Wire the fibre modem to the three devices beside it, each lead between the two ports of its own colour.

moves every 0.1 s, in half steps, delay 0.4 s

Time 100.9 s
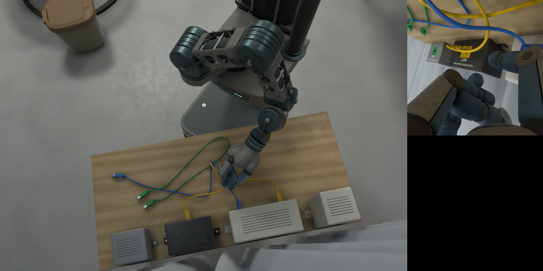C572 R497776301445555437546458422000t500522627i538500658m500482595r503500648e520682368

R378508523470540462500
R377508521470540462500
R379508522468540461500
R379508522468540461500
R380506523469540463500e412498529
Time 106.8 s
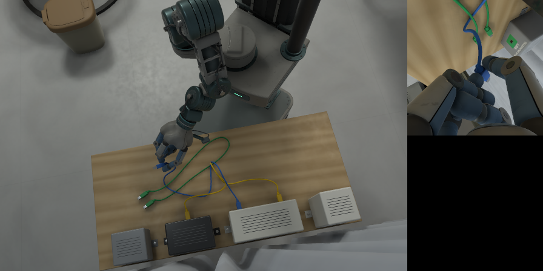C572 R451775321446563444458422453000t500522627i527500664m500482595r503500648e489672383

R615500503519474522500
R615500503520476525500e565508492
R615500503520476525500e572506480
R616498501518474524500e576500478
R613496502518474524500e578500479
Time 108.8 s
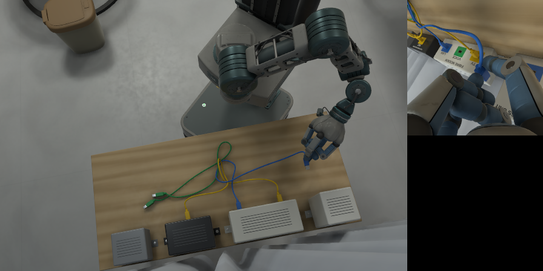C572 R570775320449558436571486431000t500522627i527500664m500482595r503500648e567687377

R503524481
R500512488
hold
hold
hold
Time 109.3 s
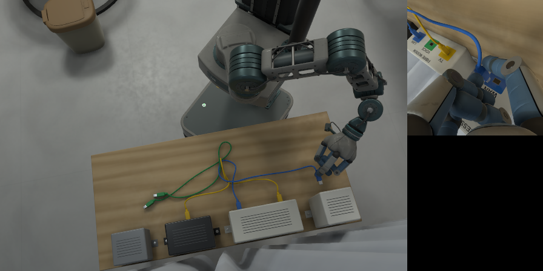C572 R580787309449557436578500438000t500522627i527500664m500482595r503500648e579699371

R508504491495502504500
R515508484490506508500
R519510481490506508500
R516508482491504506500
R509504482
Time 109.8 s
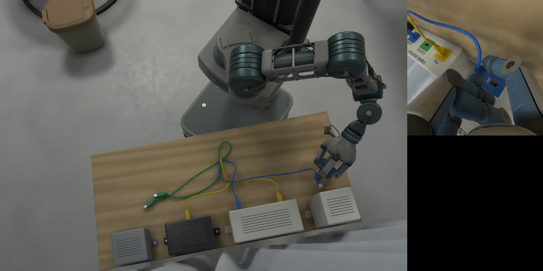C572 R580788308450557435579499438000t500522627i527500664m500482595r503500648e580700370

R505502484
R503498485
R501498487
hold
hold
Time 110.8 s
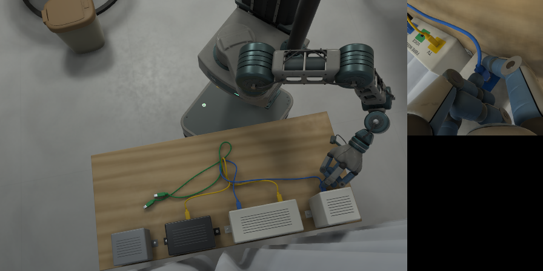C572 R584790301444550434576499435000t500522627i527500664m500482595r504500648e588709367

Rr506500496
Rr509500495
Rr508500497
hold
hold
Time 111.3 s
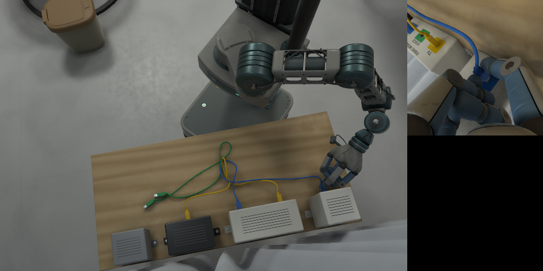C572 R584790301444550434576499435000t500522627i524500662m500482595r501500647e588709367

R500502496
R502504494
R502504494
R502504494
R501502491r503500497
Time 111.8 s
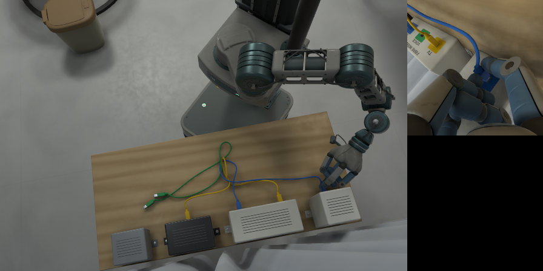C572 R584790301444550434576499435000t500522627i525500663m500482595r502500648e588709367

R501502491r505500496
Rr507500494
Rr508500494
Rr510500493
Rr510500494
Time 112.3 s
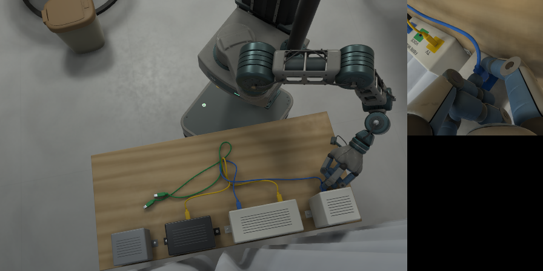C572 R584790300444550434576499435000t500522627i525500663m500482595r502500648e589710367

hold
Ri507500499r503500499
Rr504500498
Ri507500499r505500498
Ri505500499r505500497
Ri500500501
Ri498500500r506500496
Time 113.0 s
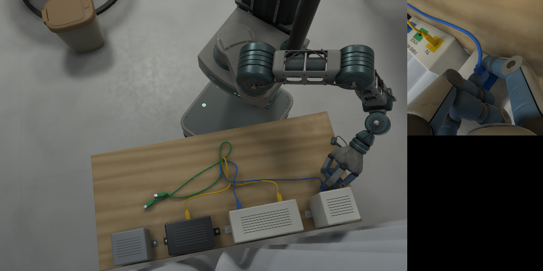C572 R584790300444550434576499435000t500522627i529500663m500482595r503500647e589710367

Ri497500500r506500495
hold
Rr506500494
Ri499500500
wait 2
R495502508r506500496
R491500518
R488500523r507500496
R488500523r507500497
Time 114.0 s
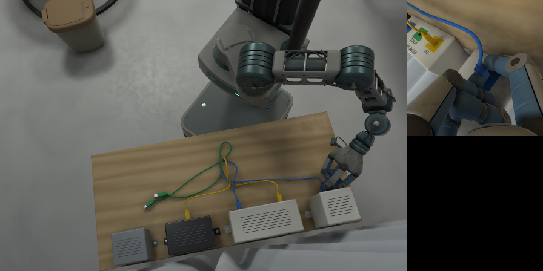C572 R584790299444550434576499435000t500522627i530500662m500482595r504500646e589710366

R490502515r506500497
R495504508
Ri500500499r503500497
hold
Rr503500495
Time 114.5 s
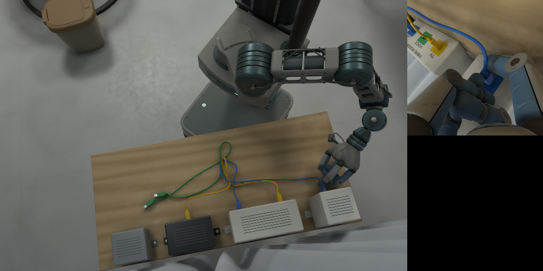C572 R582790303445550433576499436000t500522627i530500662m500482595r504500647e587708369

Rr503500496
Rr503500496
Ri490500499r501500499
Ri485500496r501500500
Ri485500495
Ri485500494r502500500
Ri486500494r503500499
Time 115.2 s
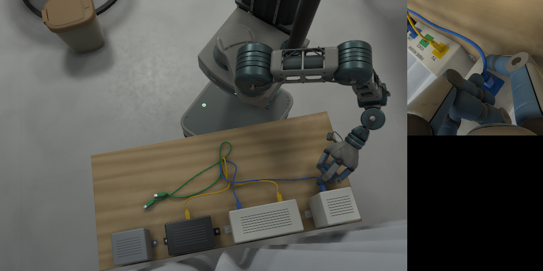C572 R582791304444550434576499435000t500522627i530500661m500482595r504500646e587708369

Ri486500494r505500498
Ri485500493r507500497
Ri484500492r508500496
Rr509500494
Rr509500493
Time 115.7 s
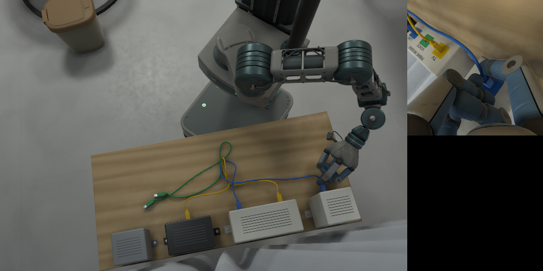C572 R582791304444550434576499435000t500522627i521500659m500482595r502500648e587708369

Rr510500491
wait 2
R503502492
R503502485
R506502480
R504504476
R505504474r501500499
R507504474
R514500478r502500500
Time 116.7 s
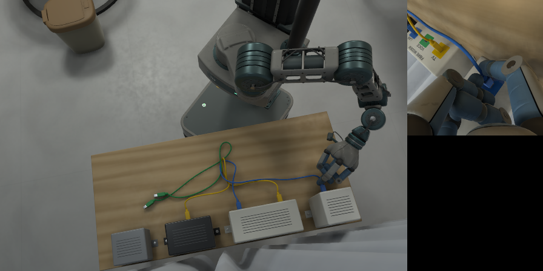C572 R582791304444550434576499435000t500522627i520500659m500482595r503500647e588709369

R519498479r503500501
R516500479r504500500
R514502478r504500500
hold
hold
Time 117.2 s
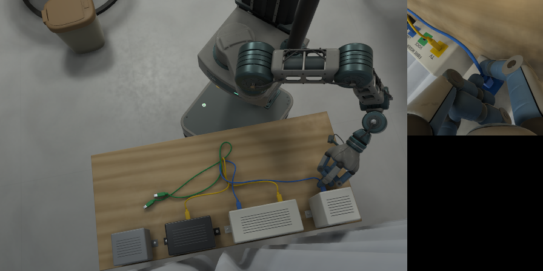C572 R582791302443550435576501434000t500522627i521500659m500482595r503500646e588710367

R510504485
R505504492
R500504496
R498502499
Rr500500498
Rr501500497
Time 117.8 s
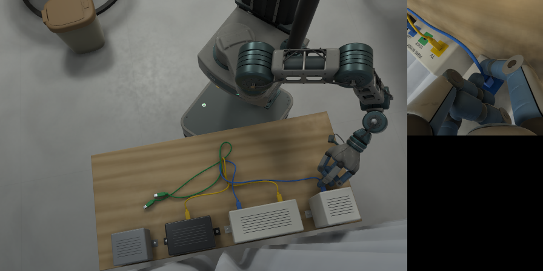C572 R582791302443550434576500435000t500522627i522500659m500482595r504500647e588710367

hold
Rr503500496
Rr506500496
Ri507500499r508500497
Rr507500499
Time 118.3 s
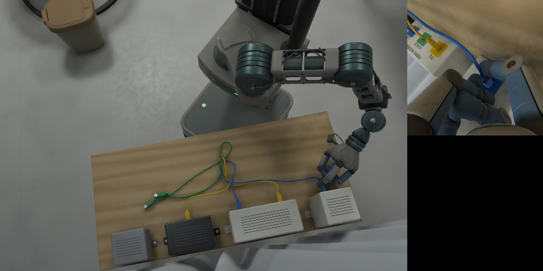C572 R582791302444550434576499435000t500522627i520500659m500482595r502500647e588709368

Ri507500499r507500499
R500502500i508500500r506500499
Ri511500501
Ri508500501r505500496
Rr504500495
Rr501500496
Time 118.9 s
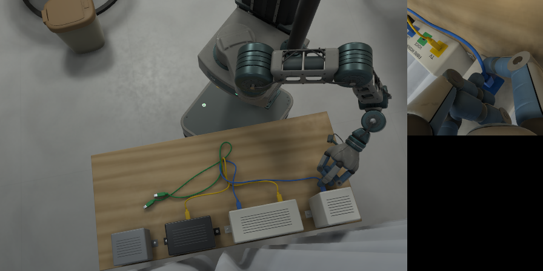C572 R582791302444550434576499435000t500522627i528500658m500482595r504500648e587709368

Rr500500497
Rr501500497
hold
Rr503500498
Rr504500498
R502498504r505500499
R519490522r505500499
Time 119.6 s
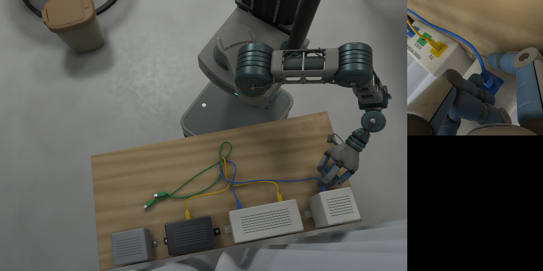C572 R582791302444550434576499435000t500522627i536500659m500482595r503500646e587709368

R531478541498502496500r506500499e507492530
R519444541489510484500i501500500r503500499e492462528
R485416526481518471500i502500499r501500498e463426517
R435428508477522466500r500500498
R392460497477524466500
R371486490478524464500i501500499
R370498492478524464500
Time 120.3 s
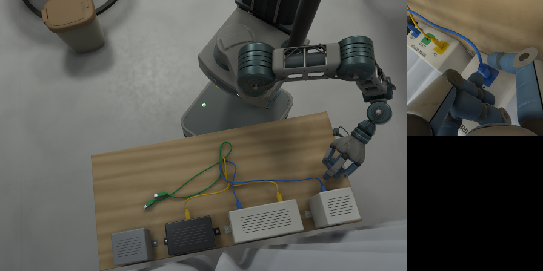C572 R586786308445550433575493434000t500522627i537500659m500482595r504500648e588706372

R371502493478524464500
R372504491480524465500
R371506490480526465500
R370506492479526463500
R371504493479526463500
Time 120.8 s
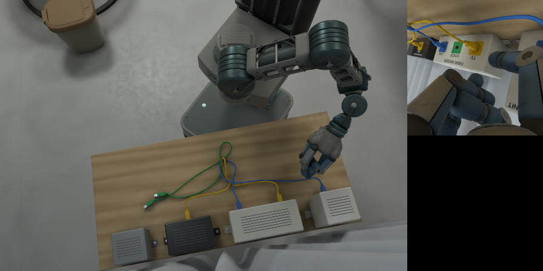C572 R561776308448553433552458426000t500522627i538500658m500482595r503500648e564689371

R371504493481526464500
R372506491481526464500
R371508490481526464500e413486494
R371506490481526464500e411490495
R371506490481528464500
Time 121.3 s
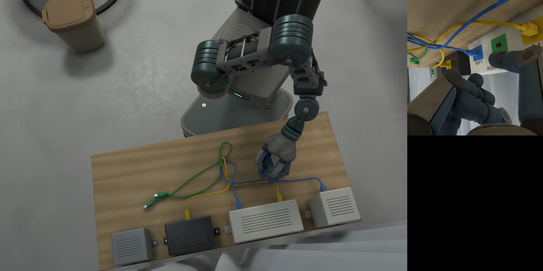C572 R527777307451556433518432429000t500522627i539500658m500482595r503500648e539681370

R372506491481528464500
R372506491481528464500e405494496
R371506490481528464500e394500505
R371506490481528464500
R372510489481526464500
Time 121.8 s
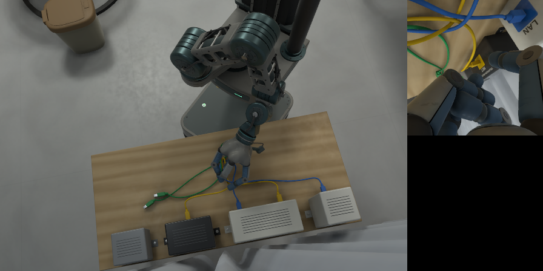C572 R494779304454560434478421443000t500522627i539500658m500482595r503500648e517678369

R377514487482526465500
R396522492483524470500
R425530494488518478500
R460536496494510487500
R482532498
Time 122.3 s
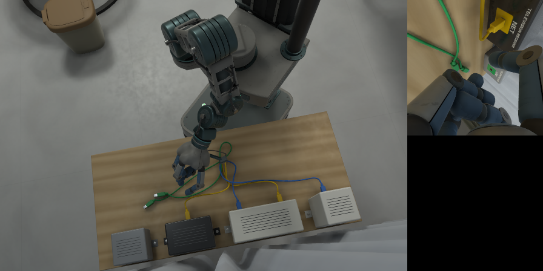C572 R461781302458563435441426467000t500522627i539500658m500482595r503500647e492677368

R496520500
hold
hold
hold
R483510489501478498500
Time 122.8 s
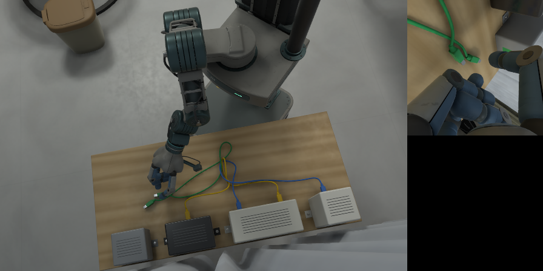C572 R444789301459564435426435483000t500522627i539500658m500482595r503500647e478681364

R465520477502458497500
R447520468499448497500
R450514463498446499500
R464504472496458500500
R482498488497476498500
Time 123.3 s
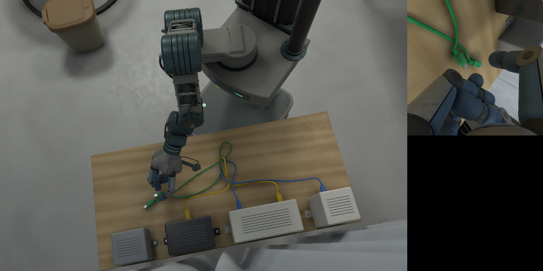C572 R442791299466565432427436475000t500522627i539500658m500482595r503500647e475681363

R497498498
hold
R500500500500500500500
hold
hold
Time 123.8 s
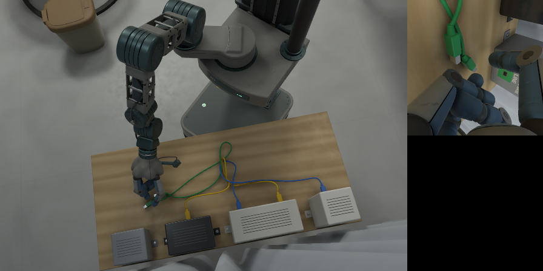C572 R434794293490564424438436454000t500522627i539500658m500482595r503500647e449686370

hold
R497516501
R496532500
R496536500500498500500
R497528501
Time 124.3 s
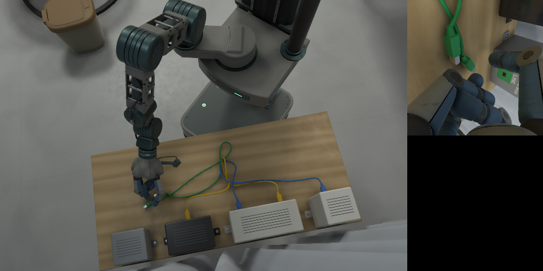C572 R434794293490564424438436454000t500522627i539500657m500482595r503500647e448686371

R500518500
R501514498
hold
hold
hold
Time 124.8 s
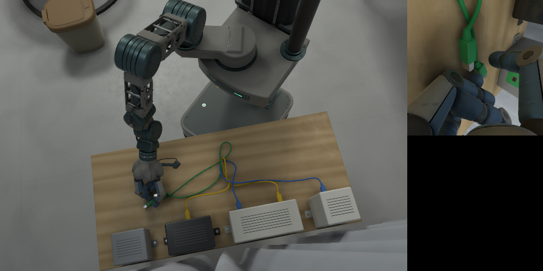C572 R433801293490564424439436453000t500522627i539500658m500482595r503500647e446692368

hold
Ri493500501
hold
Ri493500501
Ri493500501
Ri493500501
Ri493500501r502500499
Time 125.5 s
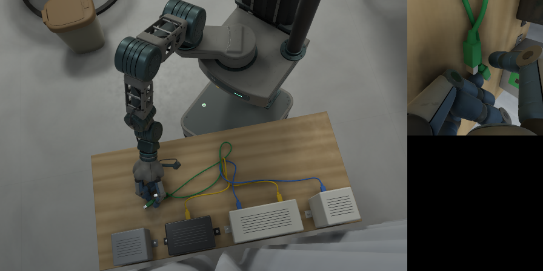C572 R434802293490564424439436453000t500522627i537500658m500482595r503500647e446693367

Ri493500501r503500498
R500502500r504500497
Ri493500500r505500496
Ri493500500r506500495
Ri493500500r507500495
